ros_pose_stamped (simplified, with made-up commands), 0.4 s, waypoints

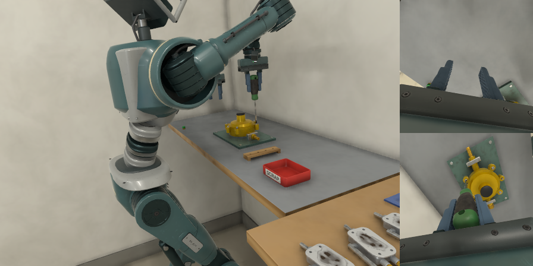R 454 29 210, 0 1 -100, -95 32 0, 33. L 483 402 135, 1 0 -100, 50 -87 0, 50. Base. Camera -234 -866 380, 41 87 -29, 88 -45 -11
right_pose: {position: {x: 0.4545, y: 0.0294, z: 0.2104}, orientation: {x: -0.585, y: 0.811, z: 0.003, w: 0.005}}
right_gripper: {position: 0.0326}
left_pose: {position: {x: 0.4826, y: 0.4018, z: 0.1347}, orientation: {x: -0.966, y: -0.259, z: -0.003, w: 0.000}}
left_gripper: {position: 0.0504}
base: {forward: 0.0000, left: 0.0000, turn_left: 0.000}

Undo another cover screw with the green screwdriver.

right_pose: {position: {x: 0.4544, y: 0.0287, z: 0.2075}, orientation: {x: -0.895, y: 0.446, z: 0.008, w: -0.003}}
right_gripper: {position: 0.0000}
left_pose: {position: {x: 0.4829, y: 0.4017, z: 0.1345}, orientation: {x: -0.966, y: -0.259, z: -0.002, w: 0.001}}
base: {forward: -0.0001, left: 0.0000, turn_left: 0.000}
